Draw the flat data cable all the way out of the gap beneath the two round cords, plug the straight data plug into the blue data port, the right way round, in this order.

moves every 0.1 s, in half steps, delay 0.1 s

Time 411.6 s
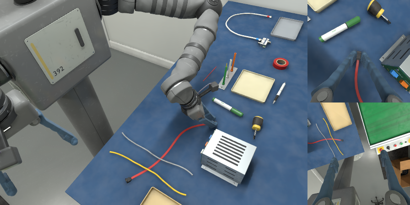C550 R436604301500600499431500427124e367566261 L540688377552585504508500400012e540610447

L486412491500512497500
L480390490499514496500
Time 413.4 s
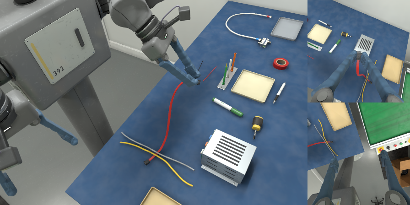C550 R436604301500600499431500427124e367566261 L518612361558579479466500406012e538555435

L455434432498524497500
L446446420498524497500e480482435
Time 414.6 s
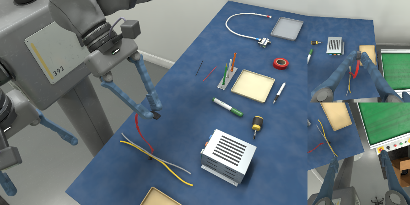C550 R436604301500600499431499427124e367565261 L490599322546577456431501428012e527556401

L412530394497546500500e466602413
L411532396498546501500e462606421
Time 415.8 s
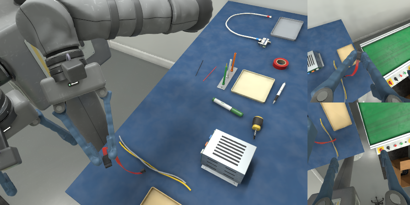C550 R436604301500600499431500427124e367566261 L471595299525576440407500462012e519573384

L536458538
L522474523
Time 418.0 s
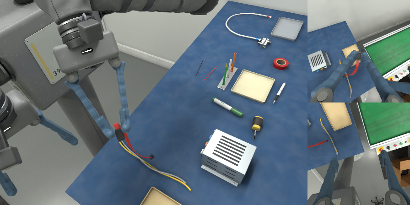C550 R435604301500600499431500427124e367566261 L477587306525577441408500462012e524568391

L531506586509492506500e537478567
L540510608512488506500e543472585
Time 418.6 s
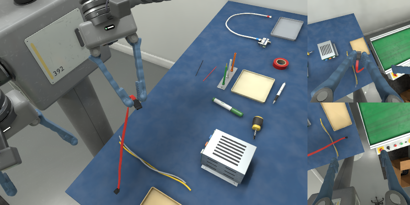C550 R435604301500600499431500427124e367566261 L485589327525581447411498455012e533563408

L549510633516484508500e529478623
L549510633516484508500e524484627
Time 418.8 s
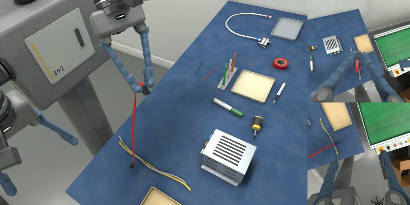C550 R436604301500600499431500427124e367566261 L489590337525583450412498452012e536561418

L549512633516484508500e517490631
L546512633514486509500e513496635
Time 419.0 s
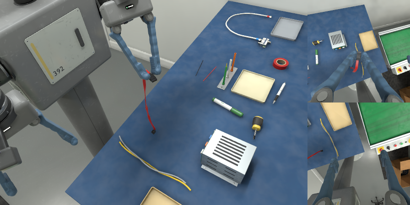C550 R435604301500600499431500427124e367566261 L493591348525585454414498448012e538560427

L546512633514486509500e506502640
L546510633514486509500e498506643
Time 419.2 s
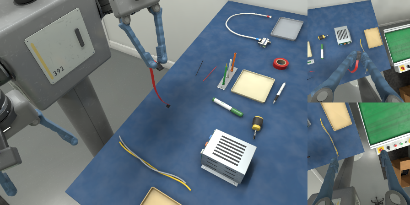C550 R436604301500600499431500427124e367566261 L496592358525587458417498445012e539560438

L549510633516484508500e491510643
L547510634516484508500e482516645
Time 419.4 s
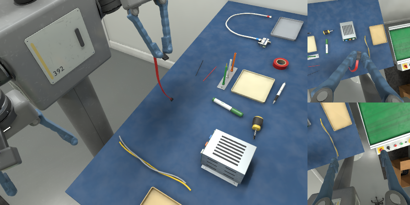C550 R436604301500600499431500427124e367566261 L500593368524589462419497442012e540561449

L547510634516484508500e474522643
L546512633514486509500
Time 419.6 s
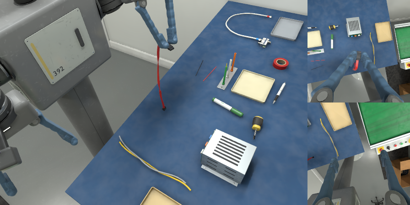C550 R435604301500600499431500427124e367566261 L504593378524591466421498439012e539562460

L549516628513486508500
L554534604512484506500
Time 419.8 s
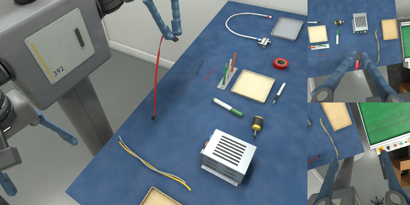C550 R436604301500600499431500427124e367566261 L507594388523593470424498435012e537564472

L558556569510482503500
L555578514504482499500
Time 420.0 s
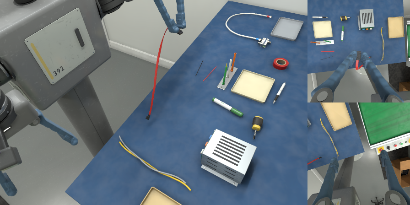C550 R435604301500600499431500427124e367566261 L511596398522594473426498433012e533567482

L549590466498484494500
L541600435494488492500
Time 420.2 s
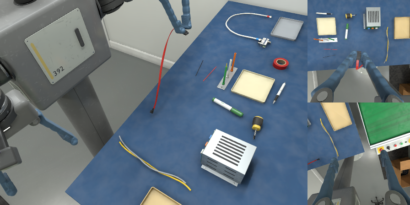C550 R435604301500600499431500427124e367566261 L516601401523595477430499429012e532571487

L535608419493490490500
L531616420490490490500e532576439
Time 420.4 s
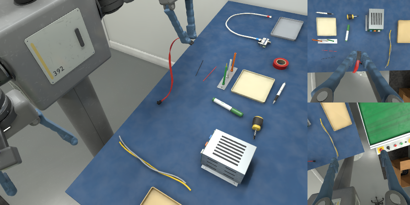C550 R435604301500600499431500427124e367566261 L519609397525594477433500426012e534575484

L527622423489490488500
L525626427489488488500
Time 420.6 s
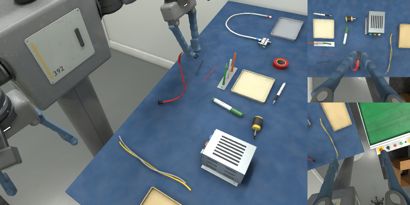C550 R436604301500600499431499427124e367566261 L522617390528593477435501424012e537580479

L523630431489490488500
L521634435489490488500
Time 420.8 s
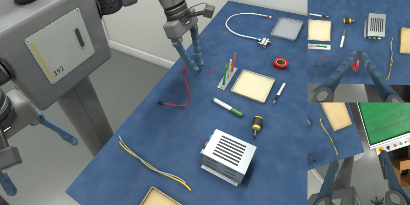C550 R436604301500600499431499427124e367566261 L524627385532592475437501422012e539586474

L519638441489490488500
L517640445489490488500
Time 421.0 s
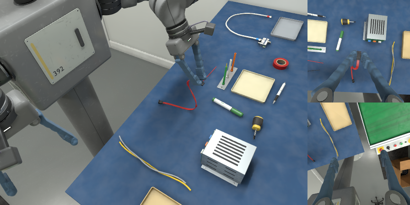C550 R436604301500600499431499427124e367566261 L526637380535590474439501420012e540594470

L512640449489490488500
L499632448491492492500
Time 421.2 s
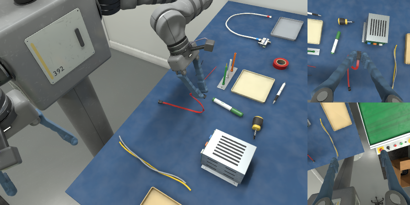C550 R436604301500600499431499427124e367566261 L528648375538588473442501419012e540601467

L485622446494494492500
L471608444
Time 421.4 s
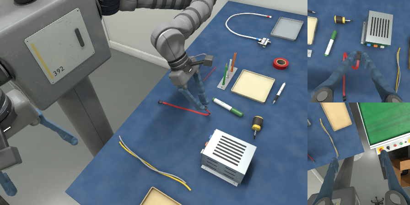C550 R436604301500600499431500427124e367566261 L529659372541587473444500417012e538609464

L463594443
L477570445
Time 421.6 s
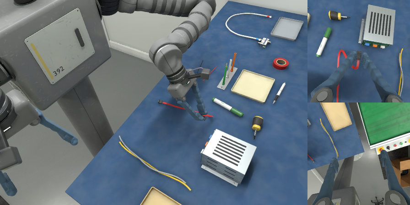C550 R436604301500600499431499427124e367566261 L527668367543586472445501416012e537616459

L495548449497500500500
L515526459
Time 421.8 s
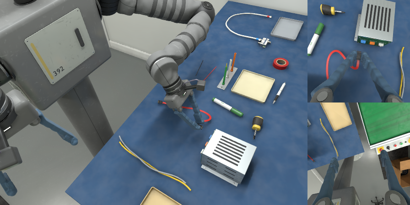C550 R435604301500600499431499427124e367566261 L524674363544586472445501416012e536621454

L522512469
L520504480
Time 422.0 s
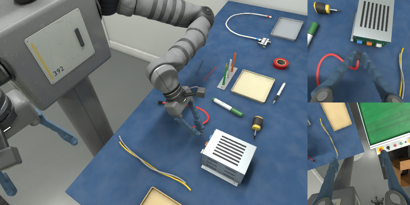C550 R436604301500600499431499427124e367566261 L525677359544585472445500416012e535623452

hold
hold
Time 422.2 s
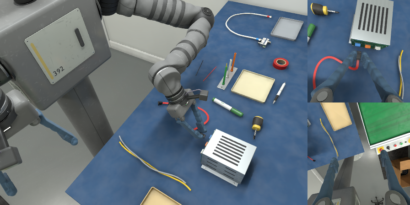C550 R436604301500600499431500427124e367566261 L527678357544585472445500416012e535624451

hold
hold
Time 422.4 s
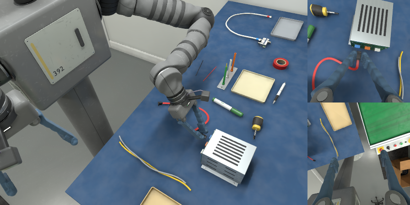C550 R436604301500600499431500427124e367566261 L527678357544585471445500416012e535623451

hold
L499500506
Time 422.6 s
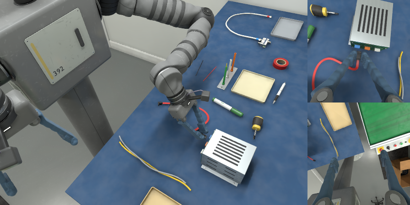C550 R436604301500600499431500427124e367566261 L527678357544585471445500416012e535623451

L500500510
L501500514
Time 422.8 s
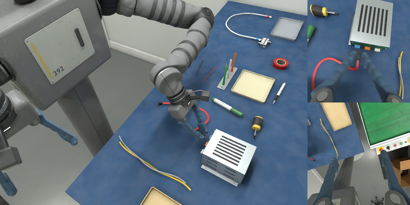C550 R435604301500600499431500427124e367566261 L527678357544585471445500416012e535623451

L501500514500502500500
L500500510
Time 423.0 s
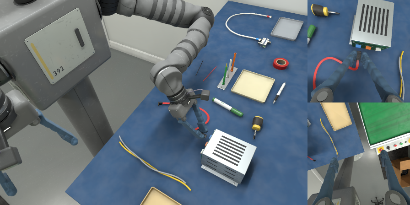C550 R436604301500600499431500427124e367566261 L527678358544585471445500416012e535623452

hold
hold
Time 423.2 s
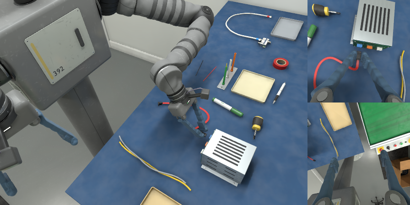C550 R436604301500600499431500427124e367566261 L527678359543585471445500417012e535623453

hold
L506502498
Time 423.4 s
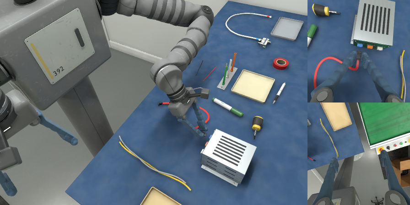C550 R436604301500600499431500427124e367566261 L527678359543585471445500417012e535623454

L512502493498502501500
L517502493
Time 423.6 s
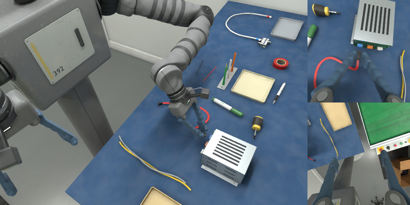C550 R435604301500600499431500427124e367566261 L528678359543585471445500417012e535623454

L517500490
L516500491
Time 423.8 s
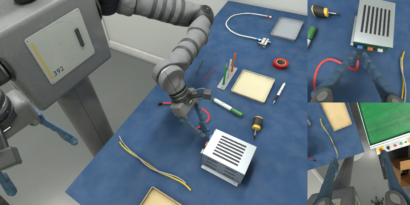C550 R436604301500600499431500427124e367566261 L529678359543585470444499417012e535623454

L513500491
L513500491
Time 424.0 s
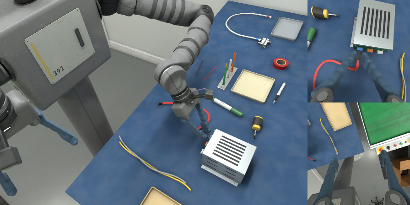C550 R435604301500600499431500427124e367566261 L530678358543585470444499417012e536623454

L516500491
L517500490
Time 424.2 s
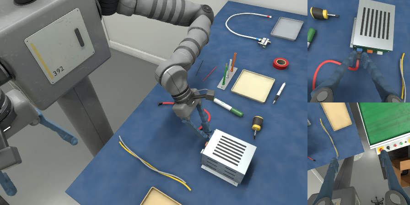C550 R435604301500600499431500427124e367566261 L531678357542586470444499417012e536623454

L519500489
L519500489
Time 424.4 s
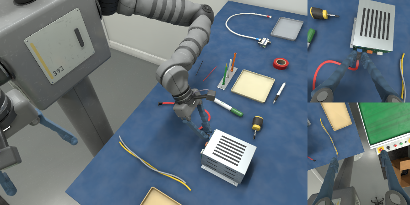C550 R435604301500600499431500427124e367566261 L531678357542586470444499417012e536622454

hold
hold
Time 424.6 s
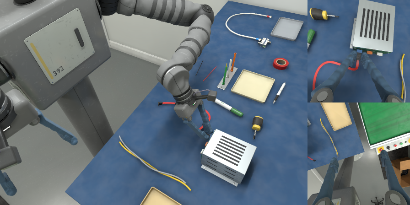C550 R435604301500600499431500427124e367566261 L532678357542586471444499417012e536622453

hold
L509500496
L504500499
L501500502
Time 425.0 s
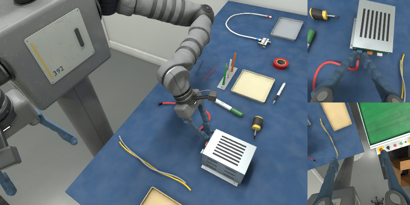C550 R435604301500600499431500427124e367566261 L532678357542586471444499417012e536622453

L497500502
hold
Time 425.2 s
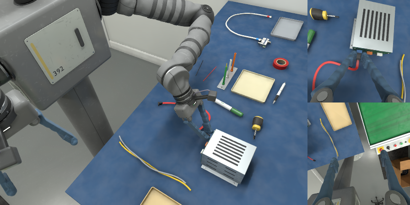C550 R435604301500600499431500427124e367566261 L532678357542586470444499417012e536622453

hold
hold
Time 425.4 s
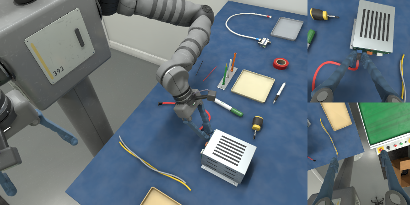C550 R435604301500600499431500427124e367566261 L532678357543585470444499417012e536623454

hold
L498500501501500502515
L500500500
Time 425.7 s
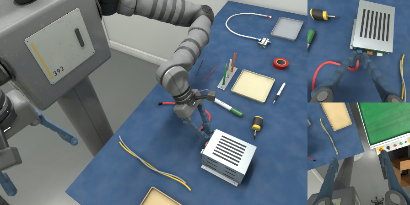C550 R436604301500600499431500427124e367566261 L532678357543585470444499417012e536623454

hold
hold
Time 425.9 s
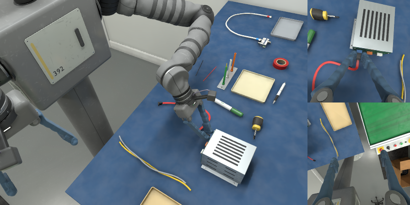C550 R436604301500600499431500427124e367566261 L531678357542586470444499417016e536623453

hold
L498498501
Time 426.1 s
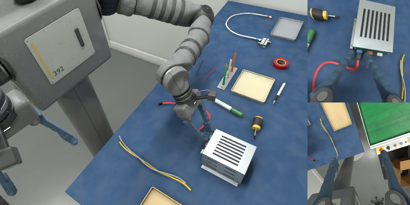C550 R436604301500600499431500427124e367566261 L532678357542586470444499417027e536623453

L492490506
L482476513500500500510
L470456520
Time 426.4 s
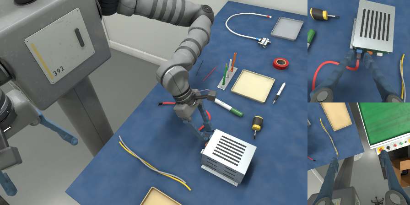C550 R436604301500600499431500427124e367566261 L531678357542586470444499417027e536622454

L461436524500500500538
L451416531
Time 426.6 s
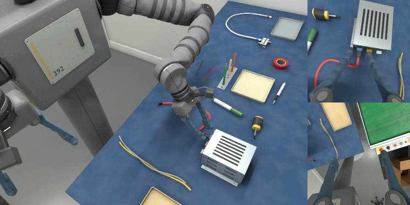C550 R436604301500600499431500427124e367566261 L529675358542586470444499417037e536621454

L445404536500500500540
L444402539500500500536
